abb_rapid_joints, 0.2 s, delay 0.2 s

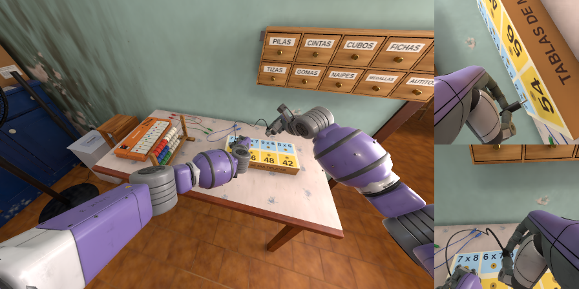R joints 67 37 -41 93 33 -62 77, 645 -155 213, 25 51 -82, 89 -45 0, 1, tips 16 34 107, 19 56 109, 7 45 63, -10 43 55. L joints 76 1 -82 53 -21 -47 11, 689 -26 103, 77 54 -35, -54 84 10, 0, tips 18 -35 106, 19 -55 108, 7 -45 63, -10 -43 56. Torso joints 463. Base. Camera 153 8 594, 72 7 -69, 9 -100 0
T_ROB_R: MoveAbsJ [67.2,36.7,-41.3,93.2,33.3,-62.4,76.9], vmax, fine, tool0;
T_ROB_R: g_MoveTo 1.3;
T_ROB_R: Set_thumb [16.5,34.3,106.6];
T_ROB_R: Set_index [18.5,56.5,108.5];
T_ROB_R: Set_middle [6.8,44.6,62.8];
T_ROB_R: Set_ring [-10.0,43.1,55.1];
T_ROB_L: MoveAbsJ [76.1,0.5,-81.7,52.8,-21.1,-47.5,11.3], vmax, fine, tool0;
T_ROB_L: g_MoveTo 0.0;
T_ROB_L: Set_thumb [18.1,-35.5,106.1];
T_ROB_L: Set_index [18.9,-55.0,107.8];
T_ROB_L: Set_middle [6.5,-44.7,62.5];
T_ROB_L: Set_ring [-9.8,-43.2,55.7];
Set_torso [462.6];
Set_base [0.0,0.0,0.0];

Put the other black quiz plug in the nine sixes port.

T_ROB_R: g_MoveTo 0.5;
T_ROB_R: Set_thumb [18.3,46.1,99.8];
T_ROB_R: Set_index [20.6,45.4,102.3];
T_ROB_R: Set_middle [6.8,44.7,62.8];
T_ROB_L: MoveAbsJ [75.9,0.4,-81.7,52.7,-21.4,-47.4,11.6], vmax, fine, tool0;
T_ROB_L: g_MoveTo 0.5;
T_ROB_L: Set_thumb [20.6,-56.5,94.1];
T_ROB_L: Set_index [24.7,-32.2,86.0];
T_ROB_L: Set_middle [6.5,-44.0,63.1];
T_ROB_L: Set_ring [-9.8,-42.6,55.8];
